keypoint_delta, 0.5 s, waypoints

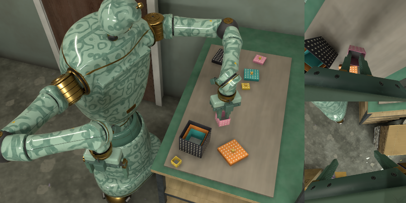R -207 931 532, 0 100 -1, 98 0 -21, 110. L 221 1032 826, 0 100 -1, 97 0 22, 23. Camera 1121, -5 74 67, 100 7 0

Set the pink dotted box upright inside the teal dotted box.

R500500500 L463437476504500490493500510
